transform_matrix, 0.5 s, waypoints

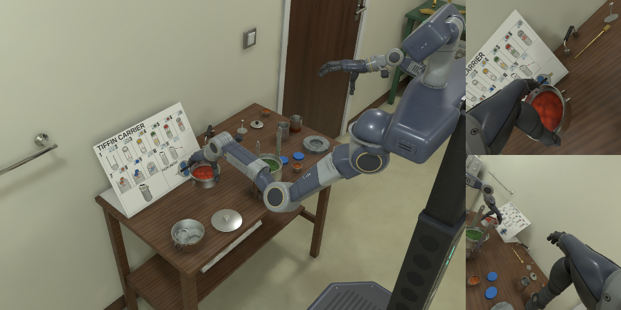R 472 -269 359, 41 29 -86, 71 49 50, 96, tips 15 -28 114, 22 121 114, 4 121 116, -13 122 112, -28 115 94. L 675 258 121, 1 0 -100, -99 14 -1, 96, tips 16 14 122, 22 -111 120, 3 -111 124, -13 -108 121, -28 -103 103. Base. Camera -309 1178 1255, 53 -58 -62, -74 -68 0
right matrix: -0.574 0.709 0.409 0.472 0.819 0.494 0.293 -0.269 0.006 0.503 -0.864 0.359; gripper: 0.096; thumb: 0.015 -0.028 0.114; index: 0.022 0.121 0.114; middle: 0.004 0.121 0.116; ring: -0.013 0.122 0.112; little: -0.028 0.115 0.094
left matrix: -0.136 -0.991 0.006 0.675 -0.991 0.136 0.000 0.258 -0.001 -0.006 -1.000 0.121; gripper: 0.096; thumb: 0.016 0.014 0.122; index: 0.022 -0.111 0.120; middle: 0.003 -0.111 0.124; ring: -0.013 -0.108 0.121; little: -0.028 -0.103 0.103
base: 0.000 0.000 0.000

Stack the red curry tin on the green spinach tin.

right matrix: -0.574 0.709 0.409 0.472 0.819 0.493 0.294 -0.269 0.006 0.504 -0.864 0.359; little: -0.028 0.118 0.091
left matrix: -0.099 -0.995 0.007 0.652 -0.995 0.099 0.003 0.230 -0.004 -0.007 -1.000 0.246; gripper: 0.094; thumb: 0.012 -0.004 0.124; index: 0.021 -0.100 0.124; middle: 0.005 -0.096 0.126; ring: -0.012 -0.101 0.123
